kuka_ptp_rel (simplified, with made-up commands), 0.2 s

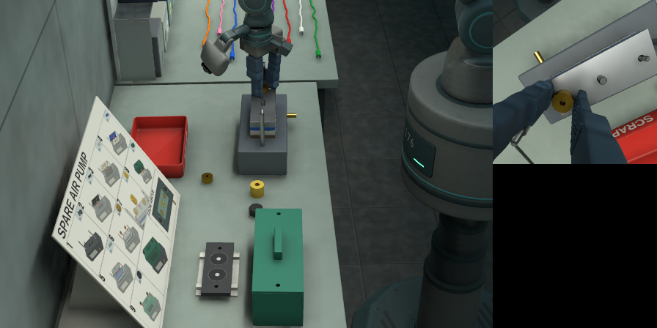R joints 24 31 115 0 35 40, 475 -203 131, -1 0 -100, 90 43 -1, 29. Torso joints 264. Camera 965 1348 1146, -22 -77 -60, -95 30 -2

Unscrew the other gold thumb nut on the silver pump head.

PTP_REL {A1 0.67, A2 0.32, A3 -0.51, A4 0.13, A5 0.08, A6 24.04}
